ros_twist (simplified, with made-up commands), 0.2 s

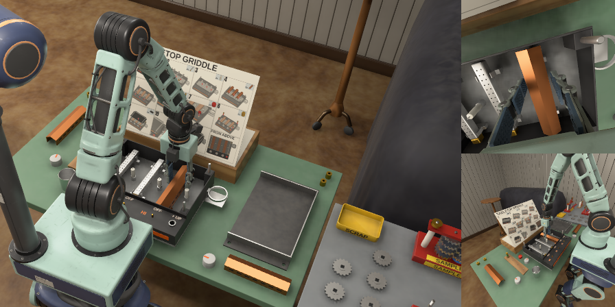R 375 -51 67, -1 0 -100, -4 -100 0, 50. Base. Camera -599 -496 1241, 69 20 -70, 35 -93 8

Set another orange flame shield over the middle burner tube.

twist: {linear: {x: 0.000, y: 0.000, z: 0.020}, angular: {x: 0.00, y: 0.00, z: 0.00}}
gripper: {position: 0.050}
cmd_vel: {linear: {x: 0.000, y: 0.000}, angular: {z: 0.00}}
